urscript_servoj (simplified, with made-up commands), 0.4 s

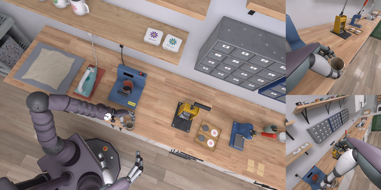R joints -60 -24 9 98 -55 82 112, 351 -116 656, 53 63 -57, 77 -63 1, 114, tips 15 -24 137, 21 109 141, 4 109 141, -13 110 136, -28 111 118. L joints 15 18 32 130 22 -2 -3, 505 24 92, -6 -64 -77, -100 3 6, 56, tips 17 -18 143, 24 -85 144, 4 -94 140, -12 -94 136, -27 -97 121. Torso joints 550. Camera 380 -126 1302, 28 20 -94, 76 -64 9
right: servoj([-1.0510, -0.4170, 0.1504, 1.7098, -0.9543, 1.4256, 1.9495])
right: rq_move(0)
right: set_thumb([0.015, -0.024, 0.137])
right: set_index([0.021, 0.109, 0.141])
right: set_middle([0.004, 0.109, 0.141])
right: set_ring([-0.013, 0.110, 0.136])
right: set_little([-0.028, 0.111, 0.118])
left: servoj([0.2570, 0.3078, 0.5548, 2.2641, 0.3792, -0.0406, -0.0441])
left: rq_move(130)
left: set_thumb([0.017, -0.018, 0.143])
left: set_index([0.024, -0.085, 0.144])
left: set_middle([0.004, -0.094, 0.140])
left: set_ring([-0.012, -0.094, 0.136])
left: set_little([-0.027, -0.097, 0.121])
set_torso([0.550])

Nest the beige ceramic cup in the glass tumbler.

left: servoj([0.2710, 0.3191, 0.5670, 2.2676, 0.3757, -0.0527, -0.0482])
left: rq_move(163)
left: set_thumb([0.020, -0.035, 0.141])
left: set_index([0.022, -0.068, 0.142])
left: set_middle([0.004, -0.094, 0.141])
left: set_ring([-0.013, -0.094, 0.136])
